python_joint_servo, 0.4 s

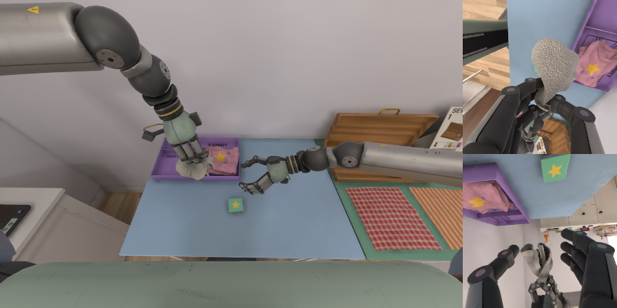R joints 88 65 -114 126 -16 18 -30, 411 -53 967, 2 88 -47, -100 2 0, 69, tips 0 -44 145, 23 43 147, 0 43 147, -23 43 147. L joints 123 42 -105 123 -66 35 6, 407 96 1086, -14 -28 -95, 98 11 -17, 4, tips 0 15 143, 23 2 146, 0 -6 148, -23 9 141. Torso joints 731. Base. Head 0 52. Camera 130 -1 1451, 62 0 -79, 0 -100 0
right.servo_j([1.535, 1.140, -1.991, 2.204, -0.278, 0.310, -0.515])
right.gripper.move(0.069)
right.move_thumb(0.000, -0.044, 0.145)
right.move_index(0.023, 0.043, 0.147)
right.move_middle(0.000, 0.043, 0.147)
right.move_ring(-0.023, 0.043, 0.147)
left.servo_j([2.155, 0.728, -1.833, 2.147, -1.147, 0.603, 0.101])
left.gripper.move(0.004)
left.move_thumb(0.000, 0.015, 0.143)
left.move_index(0.023, 0.002, 0.146)
left.move_middle(0.000, -0.006, 0.148)
left.move_ring(-0.023, 0.009, 0.141)
torso.move(0.731)
base.move(0.000, 0.000, 0.000)
head.move(-0.001, 0.901)

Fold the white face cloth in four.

right.gripper.move(0.070)
right.move_thumb(0.000, -0.045, 0.145)
right.move_ring(-0.023, 0.043, 0.146)
left.servo_j([2.155, 0.713, -1.836, 2.139, -1.149, 0.612, 0.043])
left.gripper.move(0.000)
left.move_thumb(0.000, -0.004, 0.133)
left.move_index(0.023, 0.014, 0.139)
left.move_middle(0.000, 0.012, 0.139)
left.move_ring(-0.023, 0.010, 0.140)
